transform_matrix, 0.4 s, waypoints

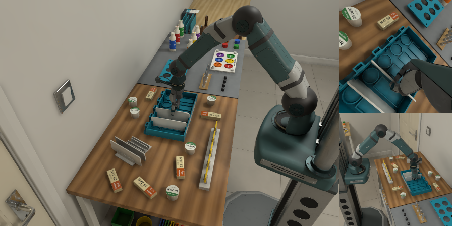R 557 31 51, -15 58 -80, 20 -77 -60, 0, tips 17 47 121, 18 60 108, 6 44 74. Base. Camera 107 856 866, 37 -66 -65, -87 -49 -1
matrix: 0.969 0.196 -0.153 0.557 0.249 -0.774 0.583 0.031 -0.005 -0.603 -0.798 0.051; gripper: 0.000; thumb: 0.017 0.047 0.121; index: 0.018 0.060 0.108; middle: 0.006 0.044 0.074
base: 0.000 0.000 0.000

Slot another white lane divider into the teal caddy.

matrix: 0.969 0.196 -0.152 0.557 0.248 -0.774 0.582 0.030 -0.003 -0.602 -0.799 0.050; gripper: 0.005; thumb: 0.024 0.029 0.127; index: 0.018 0.059 0.108
